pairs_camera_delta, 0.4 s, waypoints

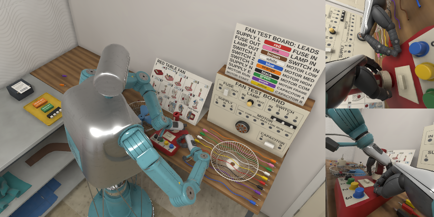R 93 191 1540, -60 12 79, 13 -96 24, 0, tips 15 41 124, 21 50 125, 4 50 124. L 77 118 1592, -5 17 98, -100 3 -6, 63, tips 15 -8 125, 22 -86 126, 4 -86 126. Base. Camera 1281, 2 -70 -71

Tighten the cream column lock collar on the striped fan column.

R: position x=+0 y=+2 z=+2 rotation rx=-0.4 ry=+0.0 rz=+0.0 thumb thumb_x=+1 thumb_y=+2 thumb_z=-1 index index_x=+0 index_y=-2 index_z=-1 middle middle_x=+0 middle_y=+0 middle_z=+0 | L: position x=+1 y=-1 z=+1 rotation rx=+0.6 ry=-3.0 rz=-3.2 grip=-12 thumb thumb_x=+0 thumb_y=-5 thumb_z=+0 index index_x=-1 index_y=+5 index_z=+0 middle middle_x=+0 middle_y=+9 middle_z=+0 | base forward=+0 left=+0 turn_left=+0.0
